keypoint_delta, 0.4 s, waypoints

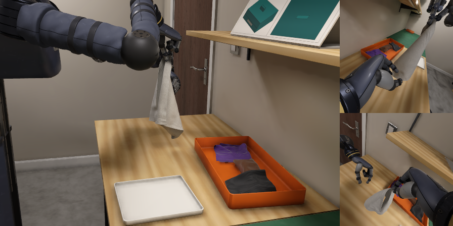R -4 147 1198, -1 97 22, 90 -9 43, 0, tips 12 43 124, 18 52 126, 7 45 63, -10 43 56, -22 42 51. L -24 309 1341, -46 58 -67, -82 0 57, 10, tips 15 -29 124, 15 -64 126, 7 -44 74, -10 -40 66, -21 -39 59. Base. Camera 520, 1 28 96, 100 -2 0

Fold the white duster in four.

R500500500t505521491i503478490m500500500r500500500l501499501 L500500500503500497496500502t500500500i500500500m500500500r500500500l500500500 B500500500
